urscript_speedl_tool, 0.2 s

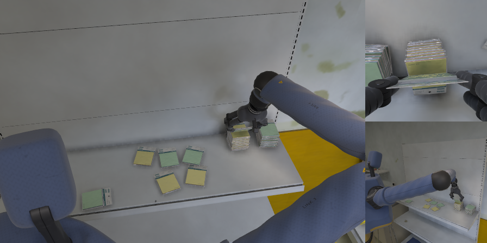R 251 928 985, -6 91 41, -100 -7 -1, 82, tips 0 -47 177, 15 49 178, -15 66 178. Base. Camera 1082, 0 67 74, 100 1 0

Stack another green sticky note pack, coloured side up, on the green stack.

speedl(in_tool([-0.053, 0.004, -0.077, 0.08, 0.46, 0.00]), a=5)
rq_move(122)
set_thumb([0.000, 0.000, 0.000])
set_index([0.000, 0.000, 0.000])
set_middle([0.000, 0.000, 0.000])
set_base([0.000, 0.000, 0.00])
